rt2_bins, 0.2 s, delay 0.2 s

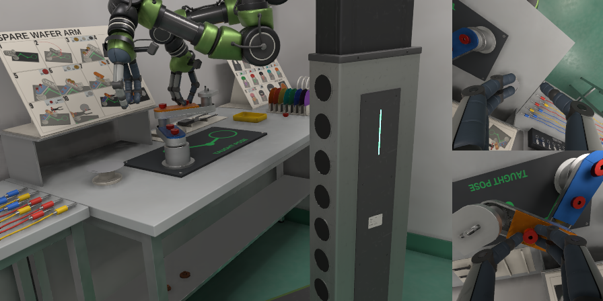R 340 308 163, 0 0 -100, -38 92 0, 17, tips 0 -15 145, 12 20 146, -12 18 147. L 81 541 231, 0 0 -100, -85 52 0, 40, tips 0 29 146, 12 -28 146, -12 -28 146. Base. Camera -924 743 403, 87 -39 -30, -42 -90 -6

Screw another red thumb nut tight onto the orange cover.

0 128 128 128 128 127 202 211 128 128 128 128 128 128 128 129 128 128 128 128 128 128 128 174 128 128 128 128 128 128 128 128 128 128 128 128
